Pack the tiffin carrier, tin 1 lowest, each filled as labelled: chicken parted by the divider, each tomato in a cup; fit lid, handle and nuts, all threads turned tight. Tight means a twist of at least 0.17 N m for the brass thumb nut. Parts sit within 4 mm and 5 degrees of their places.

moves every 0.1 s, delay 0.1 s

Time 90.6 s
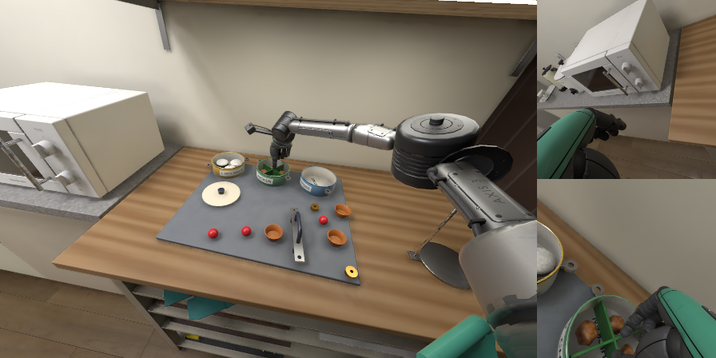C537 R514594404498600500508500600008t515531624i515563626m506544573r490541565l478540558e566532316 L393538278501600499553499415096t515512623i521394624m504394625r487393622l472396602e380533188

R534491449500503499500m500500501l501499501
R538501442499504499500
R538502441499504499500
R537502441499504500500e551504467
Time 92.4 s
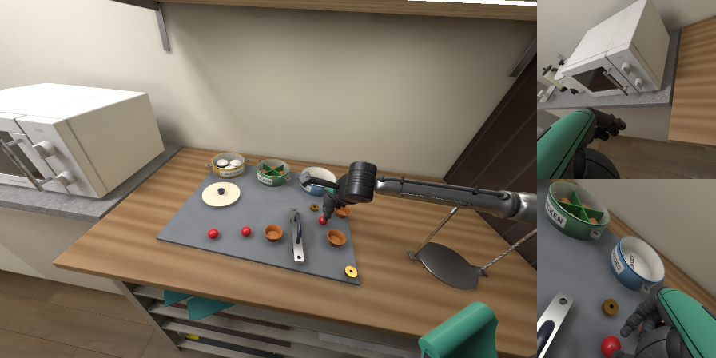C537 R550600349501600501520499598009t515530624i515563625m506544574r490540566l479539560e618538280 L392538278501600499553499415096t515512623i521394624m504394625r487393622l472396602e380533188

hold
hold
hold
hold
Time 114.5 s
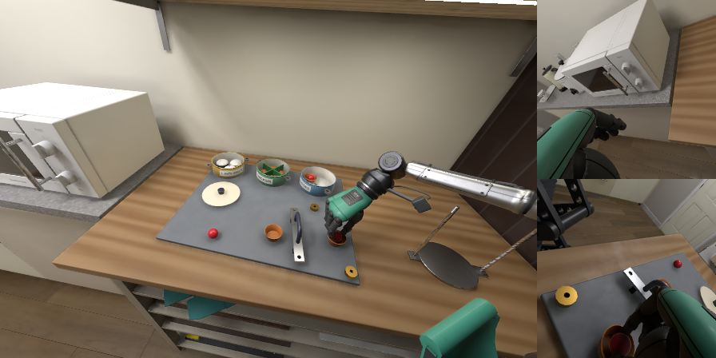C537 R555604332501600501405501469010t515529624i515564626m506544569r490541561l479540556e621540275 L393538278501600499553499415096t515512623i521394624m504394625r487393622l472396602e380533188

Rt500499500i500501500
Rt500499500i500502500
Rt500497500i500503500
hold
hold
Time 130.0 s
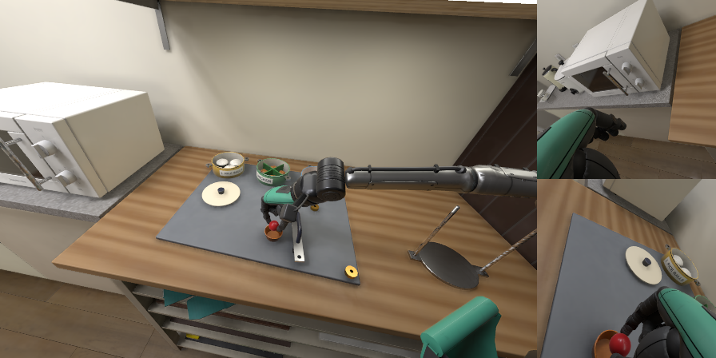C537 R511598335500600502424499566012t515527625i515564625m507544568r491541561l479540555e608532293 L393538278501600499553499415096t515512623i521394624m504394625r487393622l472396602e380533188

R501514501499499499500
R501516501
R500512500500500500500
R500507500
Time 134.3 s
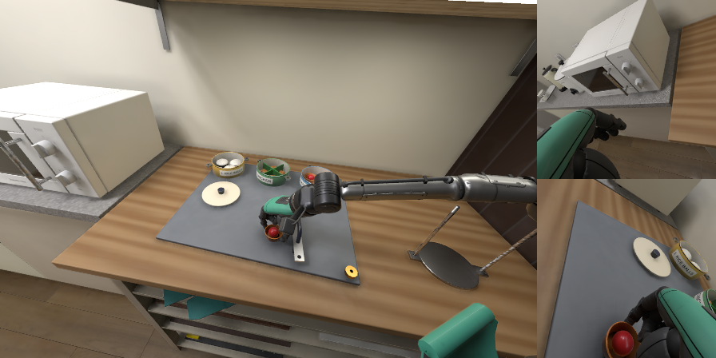C537 R511606335501600501424500565028t515517625i515575626m507544574r490540566l479539559e607534294 L393538278501600499553499415096t515512623i521394624m504394625r487393622l472396602e380533189

Rt501503499i501494499m500500498r500500498l500500499
Ri501492499m500500497r500500497l500500497
Rt501506499i501492499m500500497
Rt500506499m500500497r500500497
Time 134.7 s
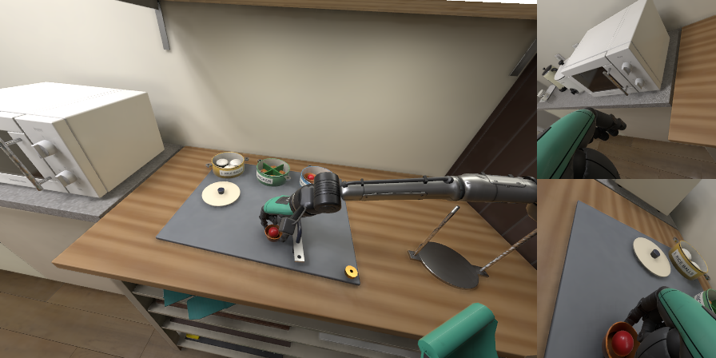C537 R511606335501600501424500565028t515516624i515574625m507544572r490540564l478539557e607534294 L393538278501600499553499415096t515512623i521394624m504394625r487393622l472396602e380533189

Rt500507499i500494499m500500497r500500497l501501498
Rm500500497l501501498
R500498500
R500489500t500506499m500500498r500501498l500501498
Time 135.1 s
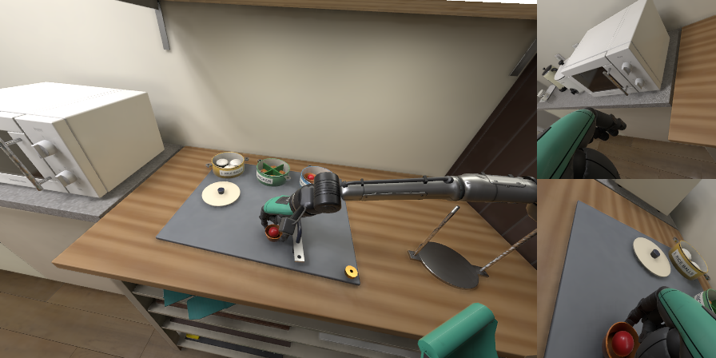C537 R511606335501600501424500565027t515517624i515574625m507544568r490540561l479540555e607534294 L393538278501600499553499415096t515512623i521394624m504394625r487393622l472396602e380533189

R501478500
R502463501
R505455506500499500500
R517461522500495500500
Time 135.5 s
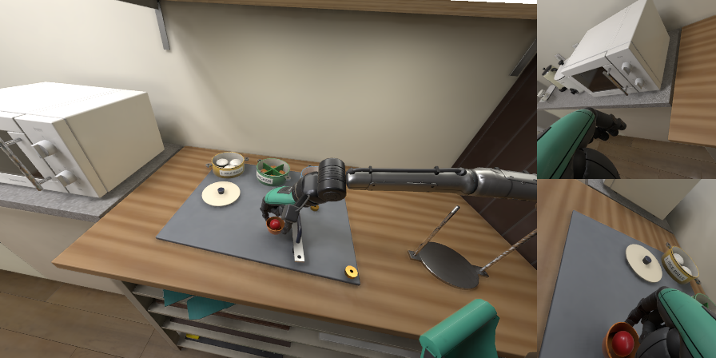C537 R512596336500600501424499565027t515516624i515574625m507544567r490541559l478541553e609533293 L393538278501600499553499415096t515512623i521394624m504394625r487393622l472396602e380533188

R530475539499491500500e509497490
R539489551499489500500
R542496555500489500500
R543502555500488500500
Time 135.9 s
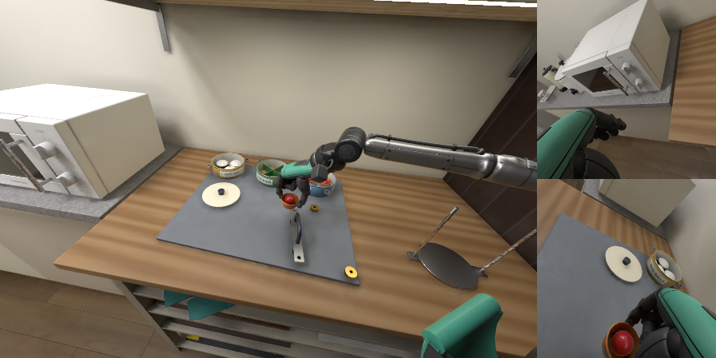C537 R524588351500600501417500556027t515516624i515574625m507544567r490541559l478541553e612532289 L392538278501600499553499415096t515512623i521394624m504394625r487393622l472396602e380533188

R542501555501488500500
R542501554501488500500
R541501553501489499500e479496523
R538501549501489500500e475496525
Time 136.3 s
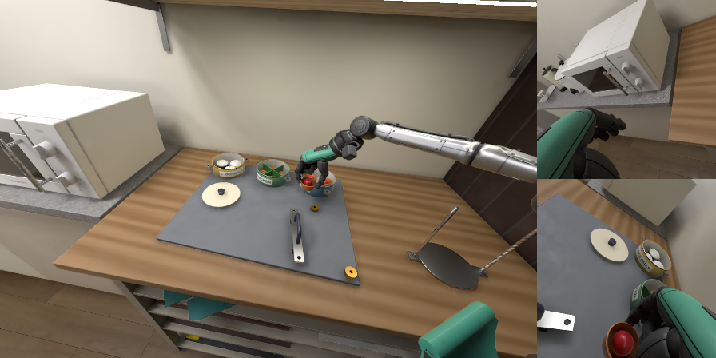C537 R543588375500600500408500540027t515516624i515574625m507544567r490541559l478541553e606532296 L392538278501600499553499415096t515512623i521394624m504394625r487393622l472396602e380533188

R532502543501491500500
R522508529501494500500
R512511515501497499500
R505510505
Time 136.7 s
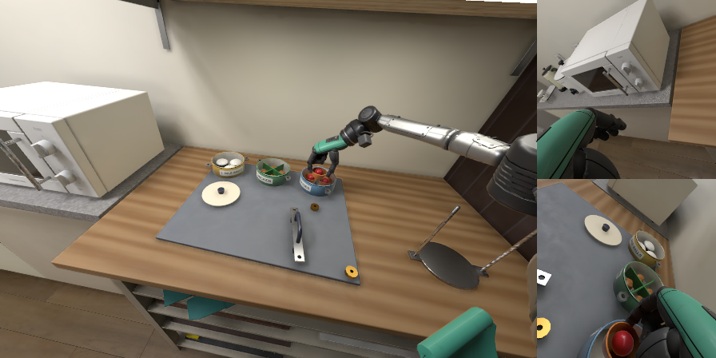C537 R552590386499600501405499531027t515516624i515574625m507544567r490541559l478541553e599532302 L393538278501600499553499415096t515512623i521394624m504394625r487393622l472396602e380533188

hold
hold
hold
R500509500
R500519501
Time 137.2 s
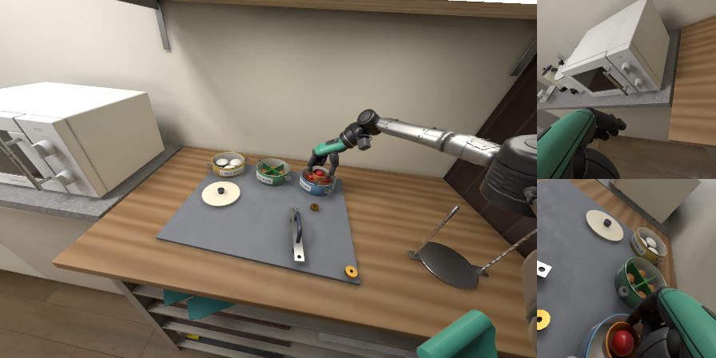C537 R552592388500600501405500531027t515516624i515574625m507544567r490541559l478541553e597533303 L393538278501600499553499415096t515512623i521394624m504394625r487393622l472396602e380533189

R500528501
R500528501
R500523500
R500516500
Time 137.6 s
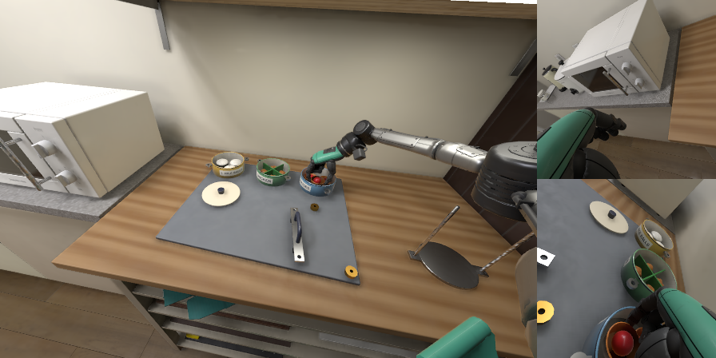C537 R552602388500600501405500531027t515516624i515574625m507544567r490541559l478541553e596537304 L393538278501600499553499415096t515512623i521394624m504394625r487393622l472396602e380533188

R500508500
R500503499
hold
hold
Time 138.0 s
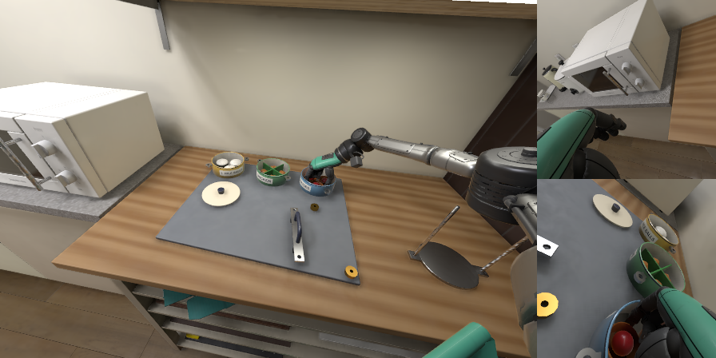C537 R552605388500600501405500531027t515516624i515574625m507544567r490541559l478541553e596538305 L393538278501600499553499415096t515512623i521394624m504394625r487393622l472396602e380533188

hold
Rt500503500i501497500
Rt501500500i500499500
Rt500499500i500501500
Rt500498500i500502500
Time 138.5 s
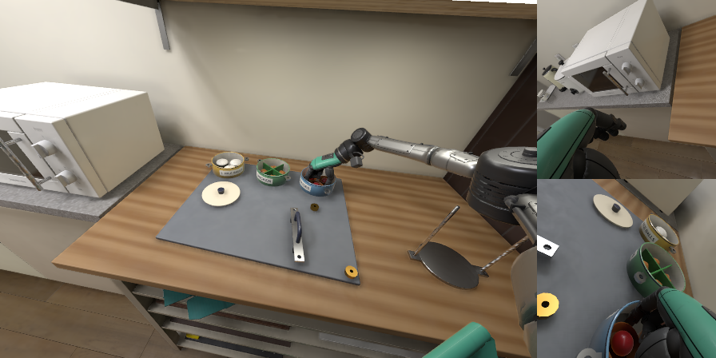C537 R552605388500600501405500531029t515515624i515574626m507544567r490541559l478541553e596538305 L393538278501600499553499415096t515512623i521394624m504394625r487393622l472396602e380533188

Rt500498500i500502500
Rt500497500i500503500
Ri500504500
Rt500499500i500504500m500500504r500500502l500499502
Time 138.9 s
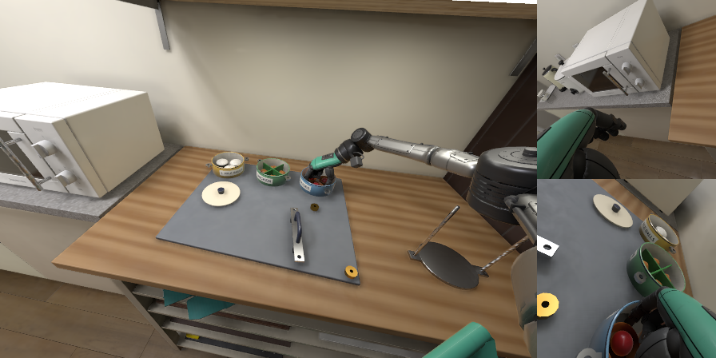C537 R552605388500600501405500531033t515513624i515578625m507544567r490541559l478541553e596538305 L393538278501600499553499415096t515512623i521394624m504394625r487393622l472396602e380533189

Rm500500505r500499504l500499504
Rt500501500m500500506l500500503
Rr500500504l500500503
Rr500500502
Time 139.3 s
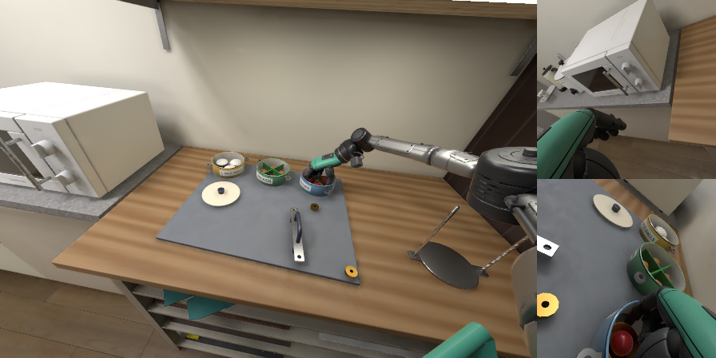C537 R552605388500600501405500531034t515513624i515580625m507544573r490540564l478540557e596538305 L393538278501600499553499415096t515512623i521394624m504394625r487393622l472396602e380533189

Rr500500502
hold
Rl501499501
R500499500
R500493500
R500485500e501491499
R500477500
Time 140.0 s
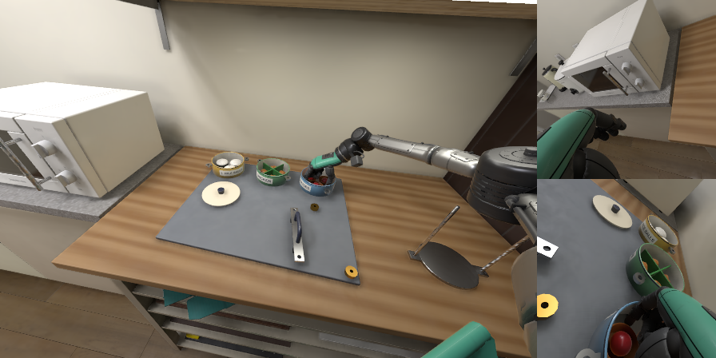C537 R552603388500600501405500531034t515513624i515580625m507544573r490540565l479539559e596537304 L393538278501600499553499415096t515512623i521394624m504394625r487393622l472396602e380533188

R500473499m500500501r500500501
R500476499l500500501
R500482500
R500490500499500500500
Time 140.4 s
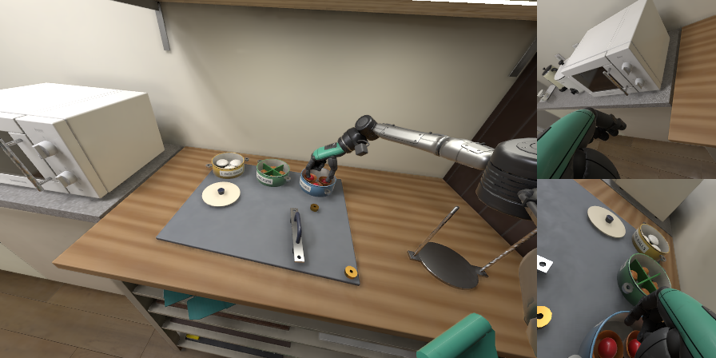C537 R552595388500600501405500531034t515513624i515580625m507544574r490540566l479539559e597534304 L392538278501600499553499415096t515512623i521394624m504394625r487393622l472396602e380533189

R500496500
hold
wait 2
Rt500499500i500501500
Rt500494501i501508501m499500511r500499505l500499501
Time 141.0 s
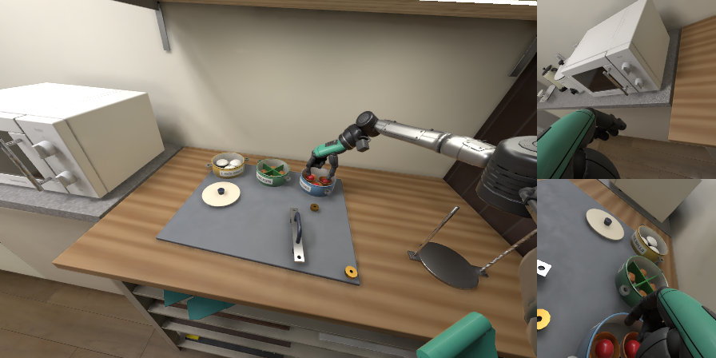C537 R552593388500600500405500531034t515513624i515580625m507544574r490540566l479539560e597533304 L392538278501600499553499415096t515512623i521394624m504394625r487393622l472396602e380533188

Rt500485501i503516501m498509532r499501524l501497513
Rt500479500i505519500m498537548r497527550l499509538
Rt500481498i505517498m498560538r497558550l494542547
Rm499553519r499559530l492563530
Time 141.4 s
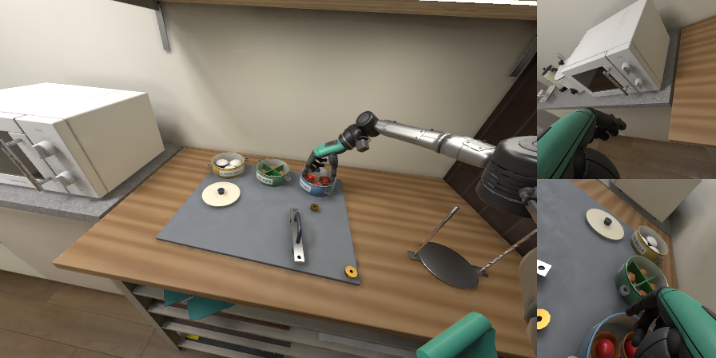C537 R552593388500600500405500531071t515495625i518599626m504563617r489549605l479539587e597533304 L392538278501600499553499415096t515512623i521394624m504394625r487393622l472396602e380533188

Rr500543506
Rm500510499r500519498l498530493
Rr500509498l500512494
Rl500506497
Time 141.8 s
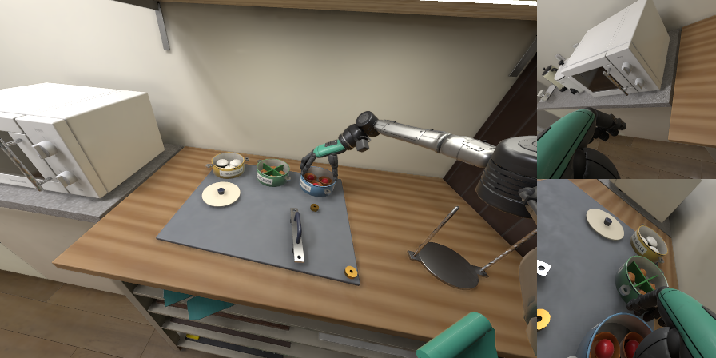C537 R552593388500600500405500531096t515488623i521604625m504605626r488605622l472601604e597533304 L392538278501600499553499415096t515512623i521394624m504394625r487393622l472396602e380533188

hold
R500498500t500507501i500497500m500497500r500496500l500496502
R498489500t500513501i500492500m500491500r500490500l501492504
R491481501501501501500t500515501i500490500m500488500r500487500
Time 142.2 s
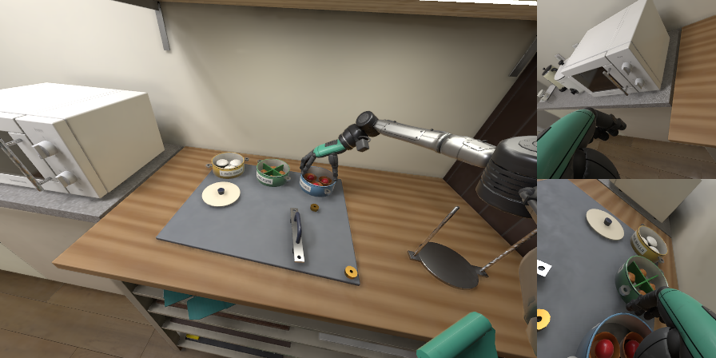C537 R552593388500600500405500531096t515492624i520601626m504604625r488604621l472602604e597533304 L392538278501600499553499415096t515512623i521394624m504394625r487393622l472396602e380533188

R474481504504506504500t500513500i501492499m500488500r500487500l500494503
R456487507507511507500t500512500i501491499m500488500r500487500l500494503
R442495508509514509500t500514500i500488500m500488500r500487500l500493503e498494501
R435499510511516510500t500515500i500487500m500488500r500487500l500490502
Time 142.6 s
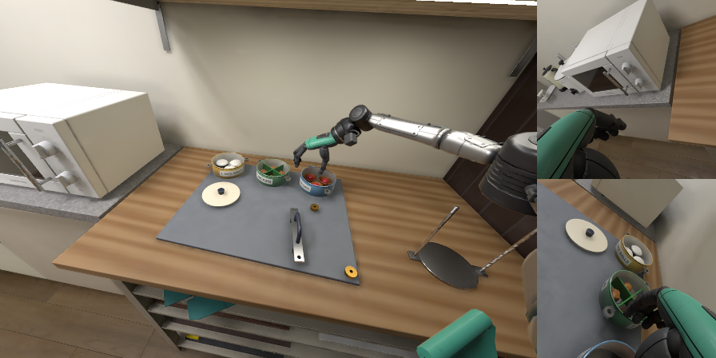C537 R540586390494600507409492540065t515509624i521589625m504589625r488587621l472593608e597532303 L392538278501600499553499415096t515512623i521394624m504394625r487393622l472396602e380533189

R432501510511516510500t500512500i500487500m500488500r500488500l500488501
R435500509511515510500t500509500i500488500m500488500r500488500l500489500
R451500506508511508500t500508500i500488500m500488500r500488500l500490499
R468500504506507506500t500499500i500499500m501500500r500496500l500492500e484487507
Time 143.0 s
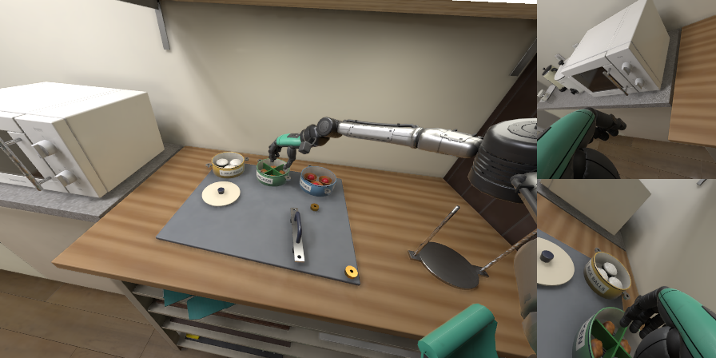C537 R512586395484596524422473556032t515524624i521571625m504572625r488570621l472577609e590528307 L393538278501600499553499415096t515512623i521394624m504394625r487393622l472396602e380533188

R479501504504506504500t500504499i500498500m500499500r500496500l500491500
R480500503504505503500t500501500i500497500m500497500l500498500
R480501502503505503500t500503500l500496500
R479501504503505503500t500502500i500496500m500495500
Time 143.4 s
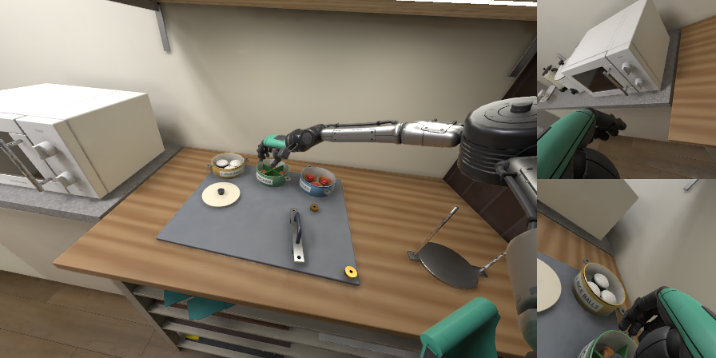C537 R504587396481594529427467560028t515526624i521568625m504570625r488567621l472571609e585524309 L392538278501600499553499415096t515512623i521394624m504394625r487393622l472396602e380533188

R477503500502503503500t500502500m500499500e473482505 Le499500500
R478501499502502503500t500506499i500497499m500499499e495514505 Le500500499
R484500502503504503500t500499500i500499500m500499500e511534504
R490497507504506503500t500503499i500498499m500498499e510535504
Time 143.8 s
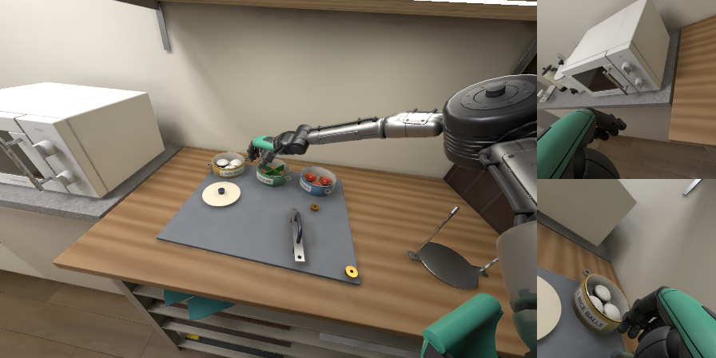C537 R495587396479592533431462562021t515530624i521564625m504567625r488566621l472568609e577519311 L393538278501600499553499415096t515512623i521394624m504394625r487393622l472396602e380533188

R488497506504505503500t500498501i500501501m500499501e501525504
R485499504503505503500m500499500
R484499503503504503500
R484501502503504502500
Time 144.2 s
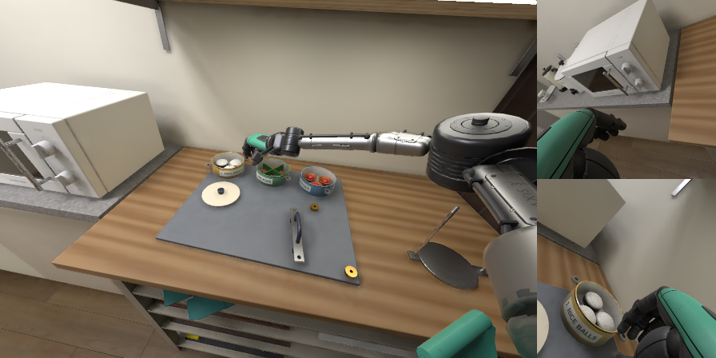C537 R490586399478590538438457565022t515528625i521565626m504565625r488566621l472568609e579530313 L393538278501600499553499415096t515512623i521394624m504394625r487393622l472396602e380533188

R483501503503504502500
R472503504505507505500
R462507505507510507500
R468514504505508505500
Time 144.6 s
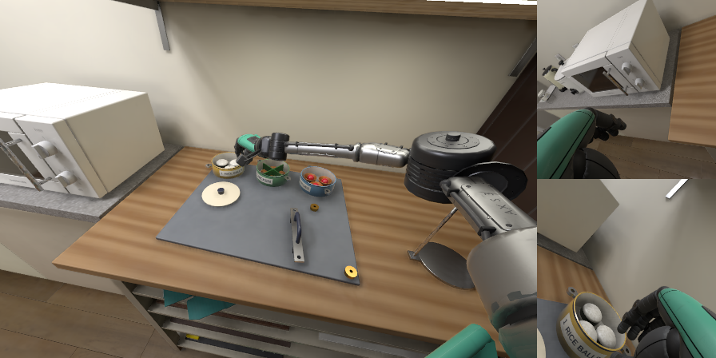C537 R479588401477586546447449568022t515528625i521565626m504565625r488566621l472568609e571542315 L392538278501600499553499415096t515512623i521394624m504394625r487393622l472396602e380533188

R483516503
R496511502e493506501
R500505500e498501500
Re500499500
